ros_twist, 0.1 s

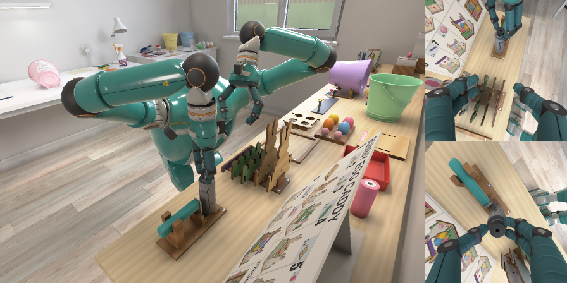R 500 -250 920, 0 0 -100, -95 30 0, 26, tips 0 -22 145, 12 21 147, -12 22 147. L 412 -89 989, 28 -42 -86, -86 -51 -3, 59, tips 0 39 145, 12 -37 146, -12 -37 146. Base. Camera 883 -472 1261, -73 46 -50, 55 84 -3

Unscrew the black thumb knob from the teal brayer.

right_twist: {linear: {x: -0.009, y: -0.002, z: 0.002}, angular: {x: 0.00, y: 0.00, z: -2.08}}
right_gripper: {position: 0.032}
right_thumb: {thumb_x: 0.000, thumb_y: 0.000, thumb_z: 0.000}
right_index: {index_x: 0.000, index_y: 0.000, index_z: 0.000}
right_middle: {middle_x: 0.000, middle_y: 0.000, middle_z: 0.000}
left_twist: {linear: {x: 0.000, y: 0.000, z: 0.000}, angular: {x: 0.00, y: 0.00, z: 0.00}}
left_gripper: {position: 0.059}
left_thumb: {thumb_x: 0.000, thumb_y: 0.000, thumb_z: 0.000}
left_index: {index_x: 0.000, index_y: 0.000, index_z: 0.000}
left_middle: {middle_x: 0.000, middle_y: 0.000, middle_z: 0.000}
cmd_vel: {linear: {x: 0.000, y: 0.000}, angular: {z: 0.00}}
